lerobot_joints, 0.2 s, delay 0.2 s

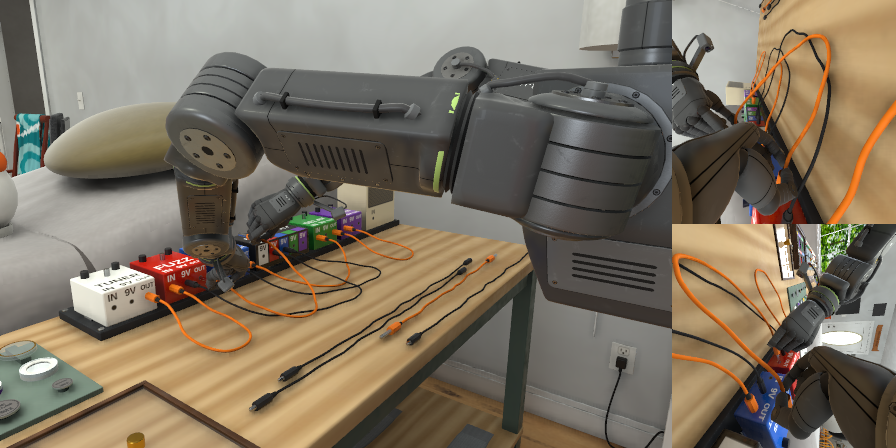R joints 109 12 -145 71 32 12 37, 685 -36 859, 64 0 -77, 0 100 0, 0, tips 14 31 90, 16 47 91, 6 37 57, -8 35 50, -18 34 45. L joints 101 18 -141 70 30 12 29, 676 72 802, 63 -1 -78, 1 100 0, 0, tips 15 -31 91, 16 -46 92, 6 -37 57, -8 -35 50, -18 -34 45. Torso joints 625. Base. Camera -15 619 1135, 59 -77 -25, -79 -61 -1
{"right_j1.pos": 109.1, "right_j2.pos": 12.0, "right_j3.pos": -145.1, "right_j4.pos": 71.2, "right_j5.pos": 32.5, "right_j6.pos": 11.5, "right_j7.pos": 36.6, "right_grip.pos": 0, "right_thumb_x.pos": 14.3, "right_thumb_y.pos": 31.3, "right_thumb_z.pos": 90.5, "right_index_x.pos": 15.6, "right_index_y.pos": 46.5, "right_index_z.pos": 91.4, "right_middle_x.pos": 5.7, "right_middle_y.pos": 36.8, "right_middle_z.pos": 56.7, "right_ring_x.pos": -8.4, "right_ring_y.pos": 34.7, "right_ring_z.pos": 50.1, "right_little_x.pos": -17.8, "right_little_y.pos": 33.8, "right_little_z.pos": 45.5, "left_j1.pos": 100.9, "left_j2.pos": 18.1, "left_j3.pos": -141.1, "left_j4.pos": 70.3, "left_j5.pos": 29.8, "left_j6.pos": 11.7, "left_j7.pos": 29.4, "left_grip.pos": 0, "left_thumb_x.pos": 14.6, "left_thumb_y.pos": -31.0, "left_thumb_z.pos": 90.9, "left_index_x.pos": 16.0, "left_index_y.pos": -46.0, "left_index_z.pos": 92.2, "left_middle_x.pos": 5.8, "left_middle_y.pos": -36.6, "left_middle_z.pos": 56.8, "left_ring_x.pos": -8.1, "left_ring_y.pos": -35.0, "left_ring_z.pos": 50.1, "left_little_x.pos": -17.6, "left_little_y.pos": -34.1, "left_little_z.pos": 45.2, "t1.pos": 625.3, "forward.pos": 0.0, "left.pos": 0.0, "turn_left.pos": 0.0}

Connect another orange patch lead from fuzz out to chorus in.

{"right_j1.pos": 109.1, "right_j2.pos": 12.0, "right_j3.pos": -145.1, "right_j4.pos": 71.2, "right_j5.pos": 32.5, "right_j6.pos": 11.5, "right_j7.pos": 36.6, "right_grip.pos": 0, "right_thumb_x.pos": 14.9, "right_thumb_y.pos": 34.5, "right_thumb_z.pos": 88.8, "right_index_x.pos": 16.0, "right_index_y.pos": 44.2, "right_index_z.pos": 90.3, "right_middle_x.pos": 5.7, "right_middle_y.pos": 36.9, "right_middle_z.pos": 56.9, "right_ring_x.pos": -8.5, "right_ring_y.pos": 34.7, "right_ring_z.pos": 49.6, "right_little_x.pos": -17.4, "right_little_y.pos": 33.8, "right_little_z.pos": 45.6, "left_j1.pos": 100.6, "left_j2.pos": 17.1, "left_j3.pos": -141.8, "left_j4.pos": 68.2, "left_j5.pos": 29.9, "left_j6.pos": 12.9, "left_j7.pos": 30.1, "left_grip.pos": 0, "left_thumb_x.pos": 14.8, "left_thumb_y.pos": -34.6, "left_thumb_z.pos": 89.1, "left_index_x.pos": 15.8, "left_index_y.pos": -42.3, "left_index_z.pos": 90.5, "left_middle_x.pos": 5.8, "left_middle_y.pos": -37.1, "left_middle_z.pos": 56.4, "left_ring_x.pos": -8.1, "left_ring_y.pos": -34.9, "left_ring_z.pos": 49.7, "left_little_x.pos": -17.9, "left_little_y.pos": -34.4, "left_little_z.pos": 44.9, "t1.pos": 625.3, "forward.pos": -0.2, "left.pos": -0.1, "turn_left.pos": 0.0}
